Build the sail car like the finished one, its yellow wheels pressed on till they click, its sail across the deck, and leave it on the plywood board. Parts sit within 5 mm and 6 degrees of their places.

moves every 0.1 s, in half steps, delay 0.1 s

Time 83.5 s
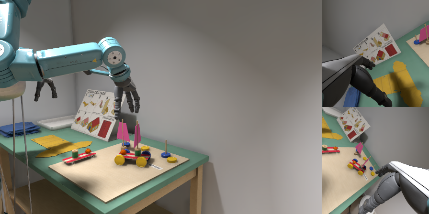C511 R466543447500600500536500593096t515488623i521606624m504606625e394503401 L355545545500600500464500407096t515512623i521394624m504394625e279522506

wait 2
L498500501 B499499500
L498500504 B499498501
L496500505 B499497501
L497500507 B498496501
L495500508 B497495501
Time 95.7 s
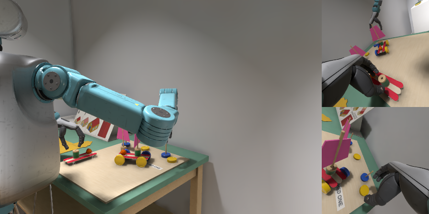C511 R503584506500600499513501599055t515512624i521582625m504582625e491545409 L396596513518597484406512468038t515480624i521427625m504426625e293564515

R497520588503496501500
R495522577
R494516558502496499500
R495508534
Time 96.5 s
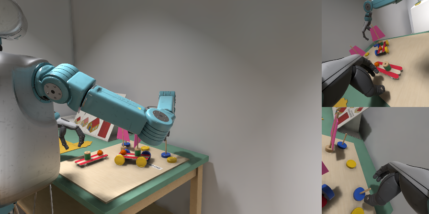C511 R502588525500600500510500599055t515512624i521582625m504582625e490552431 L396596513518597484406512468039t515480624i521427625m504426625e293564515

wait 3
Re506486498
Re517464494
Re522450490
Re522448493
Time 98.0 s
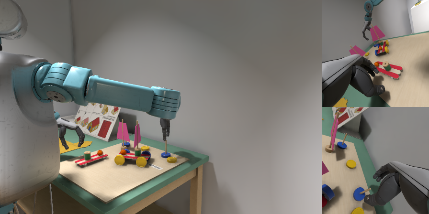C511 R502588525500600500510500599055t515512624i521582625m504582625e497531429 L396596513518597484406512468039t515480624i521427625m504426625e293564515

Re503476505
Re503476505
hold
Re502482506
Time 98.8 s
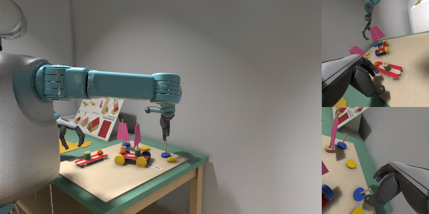C511 R502588525500600500510500599055t515512624i521582625m504582625e498522431 L396596513518597484406512468039t515480624i521427625m504426625e293564515

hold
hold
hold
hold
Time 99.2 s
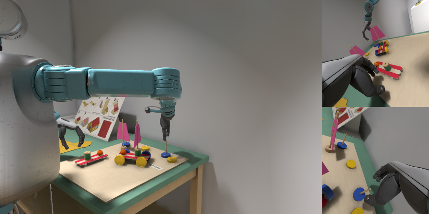C511 R502588525500600500510500599055t515512624i521582625m504582625e498519432 L396596513518597484406512468039t515480624i521427625m504426625e293564515

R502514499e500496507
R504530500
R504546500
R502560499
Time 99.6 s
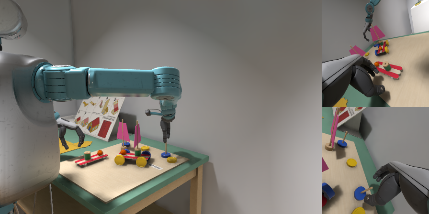C511 R502592525500600500510500599055t515512624i521582625m504582625e498518433 L396596513518597484406512468039t515480624i521427625m504426625e293564515

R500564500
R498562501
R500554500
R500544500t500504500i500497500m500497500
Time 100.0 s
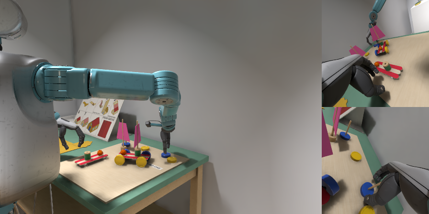C511 R502605525500600500510500599055t515512624i521582625m504582625e498522437 L396596513518597484406512468039t515480624i521427625m504426625e293564515

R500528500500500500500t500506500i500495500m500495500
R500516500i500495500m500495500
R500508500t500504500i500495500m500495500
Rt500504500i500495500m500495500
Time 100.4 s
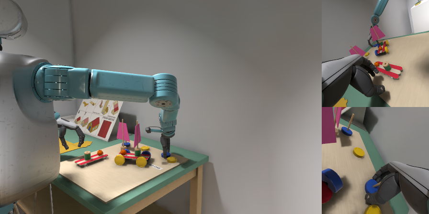C511 R502611525500600500510500599045t515517624i521577625m504577625e497524440 L396596513518597484406512468039t515480624i521427625m504426625e293564515

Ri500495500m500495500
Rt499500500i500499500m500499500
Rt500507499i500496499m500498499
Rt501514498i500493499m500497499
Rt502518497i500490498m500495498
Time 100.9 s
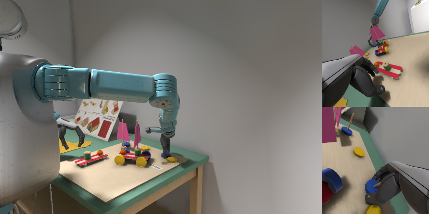C511 R502611525500600500510500599042t515517624i521574625m504574625e497525440 L396596513518597484406512468039t515480624i521427625m504426625e293564515

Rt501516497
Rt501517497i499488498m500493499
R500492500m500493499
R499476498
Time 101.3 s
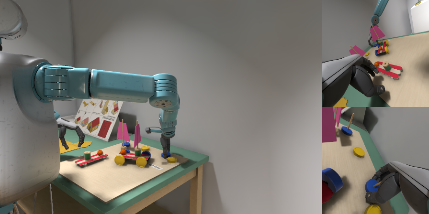C511 R502611525500600500510500599039t515520624i521574625m504574625e497525440 L396596513518597484406512468039t515480624i521427625m504426625e293564515

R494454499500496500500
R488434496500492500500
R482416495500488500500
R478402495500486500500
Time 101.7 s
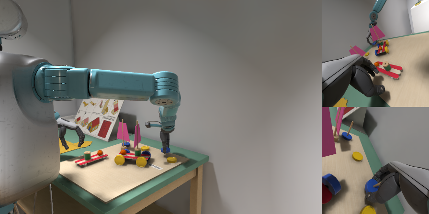C511 R501602525500600500508500600039t515519624i521573626m504573625e498522436 L396596513518597484406512468039t515480624i521427625m504426625e293564515

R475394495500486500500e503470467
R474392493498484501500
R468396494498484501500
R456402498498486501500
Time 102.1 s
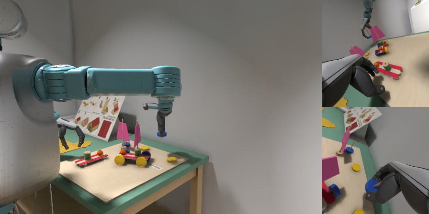C511 R497581523500600500497500600039t515519624i521573626m504573625e499516429 L396596513518597484406512468039t515480624i521427625m504426625e293564515

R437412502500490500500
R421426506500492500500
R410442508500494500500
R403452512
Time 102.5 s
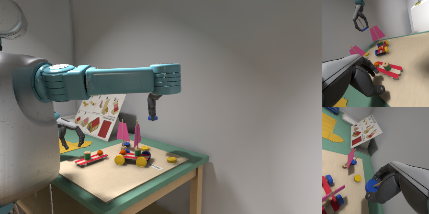C511 R484563523501600500489500599039t515519624i521573626m504573625e499513428 L396596513518597484406512468039t515480624i521427625m504426625e293564515

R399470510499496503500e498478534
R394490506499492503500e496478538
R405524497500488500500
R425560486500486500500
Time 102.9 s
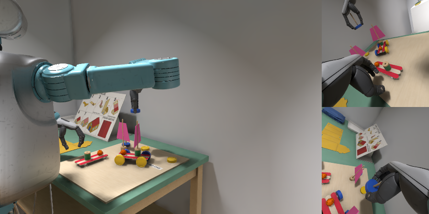C511 R463556524500600500485500599039t515519624i521573626m504573625e498509435 L396596513518597484406512468039t515480624i521427625m504426625e293564515

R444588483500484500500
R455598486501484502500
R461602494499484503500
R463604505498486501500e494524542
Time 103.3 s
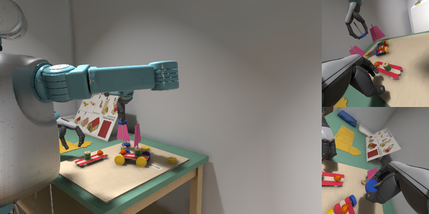C511 R450572522501600500475500597039t515519624i521573626m504573625e498513439 L396596513518597484406512468039t515480624i521427625m504426625e293564515

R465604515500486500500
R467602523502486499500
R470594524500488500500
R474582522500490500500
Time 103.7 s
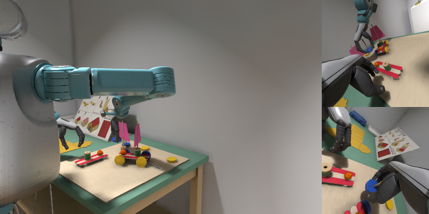C511 R443593524500600500465501594039t515519624i521573626m504573625e495520449 L396596513518597484406512468039t515480624i521427625m504426625e293564515

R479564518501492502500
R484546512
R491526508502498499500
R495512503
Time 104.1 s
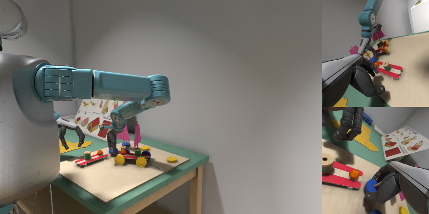C511 R438607528500600499460500592039t515519624i521573626m504573625e491527457 L396596513518597484406512468039t515480624i521427625m504426625e293564515

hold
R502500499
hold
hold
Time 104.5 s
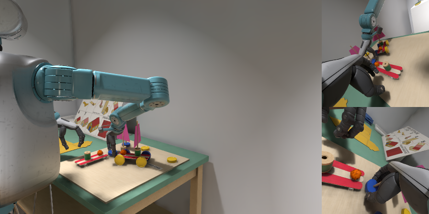C511 R437609528500600500459500591039t515519624i521573626m504573625e491528458 L396596513518597484406512468039t515480624i521427625m504426625e293564515

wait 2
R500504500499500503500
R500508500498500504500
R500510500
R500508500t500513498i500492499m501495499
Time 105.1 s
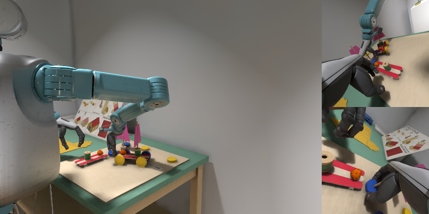C511 R438610528499600499459500591039t515519624i521573626m504573625e491528458 L396596513518597484406512468039t515480624i521427625m504426625e293564515

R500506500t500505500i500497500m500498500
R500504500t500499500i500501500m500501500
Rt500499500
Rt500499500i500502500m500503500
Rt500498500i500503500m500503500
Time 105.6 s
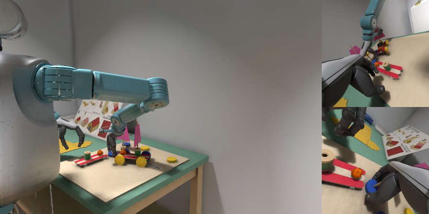C511 R437611528499600499459500591043t515516625i521574626m504574625e491529458 L396596513518597484406512468039t515480624i521427625m504426625e293564515

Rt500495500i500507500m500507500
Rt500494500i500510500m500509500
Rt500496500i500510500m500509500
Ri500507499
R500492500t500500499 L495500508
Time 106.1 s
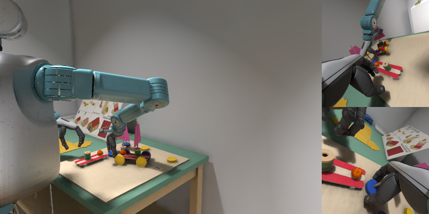C511 R437611528499600499459500591056t515511625i521582626m504582625e491529458 L396596513518597484406512468039t515480624i521427625m504426625e293564515

R500476500t500501500i500500499e503480501 L488500522
R500456500i500497500m500499500 L476500541
R500440500i500497501m500497500 L465500560
R500430500 L462500570
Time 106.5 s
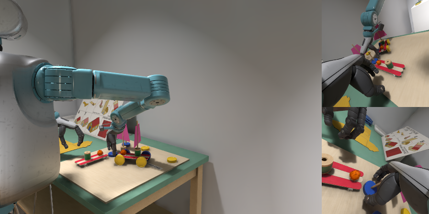C511 R437606528499600499459500591058t515512625i521584625m504585625e491526458 L394596517518597484406512468039t515480624i521427625m504426625e290563516

R498426501 L461500572
R500424504500496500500i500499500 L468500561
R504422510500490500500e503454493 L476500544
R508416521500486500500 L486500526
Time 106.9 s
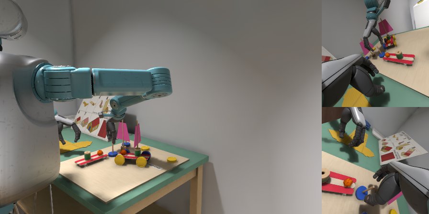C511 R437591528499600499459500591055t515512625i521582626m504582625e493518455 L386596531518597484406512468039t515480624i521427625m504426625e283558518

R513406532500480500500 L493500512
R517408549500476500500
R521424570499472498500
R524456586500472500500
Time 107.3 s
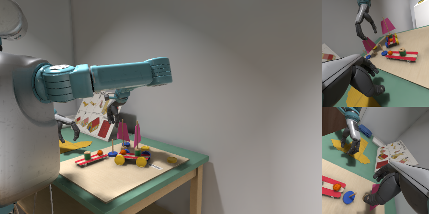C511 R440573535499600500447500585055t515512625i521582625m504582625e492510456 L384596534518597484406512468039t515480624i521427625m504426625e282557518

R529488598500472500500
R529526590500474500500
R527560575502474499500
R523582554503474498500e454554558
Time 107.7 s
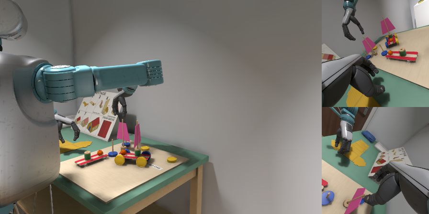C511 R445569553499600498431501572055t515512625i521582625m504582625e484513471 L384596534518597484406512468039t515480624i521427625m504426625e282557518

R519586533503478498500
R512570519502484499500
R508552512502490499500
R504530507502494499500
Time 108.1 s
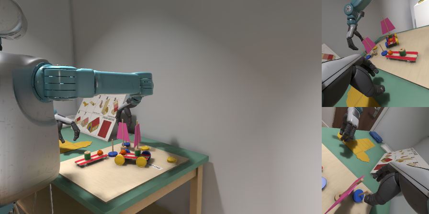C511 R449585562499600499420500561055t515512625i521582625m504582625e476524480 L384596534518597484406512468039t515480624i521427625m504426625e282556518

hold
hold
hold
hold
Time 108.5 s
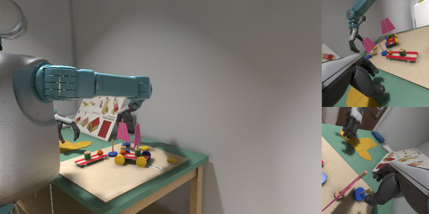C511 R449589562500600500419500558055t515512625i521582625m504582625e474527482 L384596534518597484406512468039t515480624i521427625m504426625e282556518

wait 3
R501514502
R503530501
R501548502
R501558502
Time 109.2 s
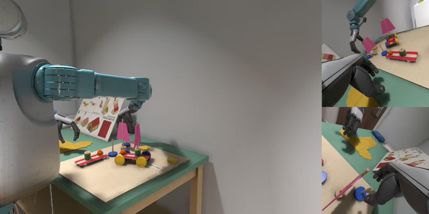C511 R449592562500600500419500559055t515512625i521582625m504582625e473528482 L384596534518597484406512468039t515480624i521427625m504426625e282556518

R500564500
R500562500
R500552500
R500542500t500502500i500497500m500497500
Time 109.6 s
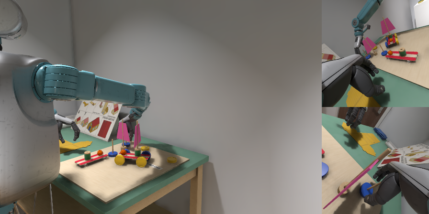C511 R449604563500600500419500558055t515512625i521582625m504582625e469536484 L384596534518597484406512468039t515480624i521427625m504426625e282556518

R500528500t500504500i500495500m500495500
R500518500t500504500i500495500m500495500
R500508500t500504500i500495500m500495500e499496503
Rt500504500i500495500m500495500
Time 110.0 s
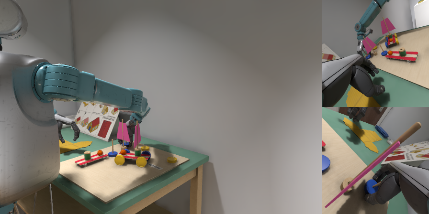C511 R449611563500600500419500558048t515515625i521578625m504578625e466540485 L384596534518597484406512468039t515480624i521427625m504426625e282556518

Rt500504500i500495500m500495500
Rt500505500i500495500m500495500
Rt500501500i500500499m500495500
Rt501505499i500497500m500499500
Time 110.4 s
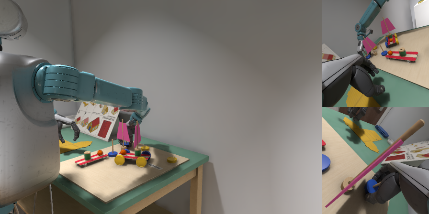C511 R449611563500600500419500559042t515516625i521573626m504572625e466539485 L384596534518597484406512468039t515480624i521427625m504426625e282557518

Rt501512498i500493499m500498499
Rt501519496i500489498m500496498
Ri499489497
R500492500t501519496i499487497m501493498
